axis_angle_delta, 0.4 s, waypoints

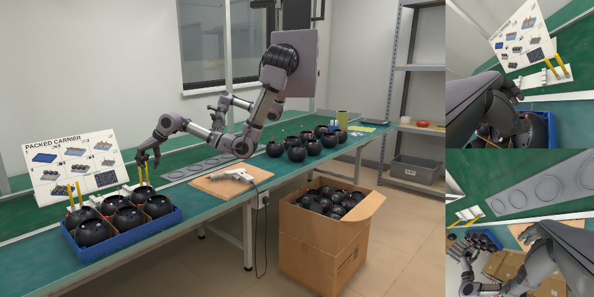R 477 -184 247, -6 98 18, 0 18 -98, 88, tips 15 -5 124, 25 98 125, 5 98 126, -15 98 122, -38 95 107. L 575 321 174, 3 10 -99, -100 -7 -4, 38, tips 15 -23 124, 23 -76 126, 5 -75 125, -11 -40 66, -27 -38 59. Base. Camera -123 1345 605, 32 -90 -29, -95 -32 -4

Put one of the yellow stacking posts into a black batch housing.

right position: 0.0 0.0 0.0; gripper: 8.8; thumb: 0.0 0.0 0.0; index: 0.0 0.0 0.0; middle: 0.0 0.0 0.0; ring: 0.0 0.0 0.0; little: 0.0 0.1 -0.1
left position: 6.1 -7.3 -0.6; rotation: -0.37 0.14 -0.92 7.6; gripper: 2.4; thumb: 0.0 -0.9 -0.2; index: -0.1 1.0 -0.1; middle: 0.0 0.8 -0.1; ring: 0.0 0.0 -0.1; little: 0.0 0.0 -0.1
base: 0.0 0.0 0.0
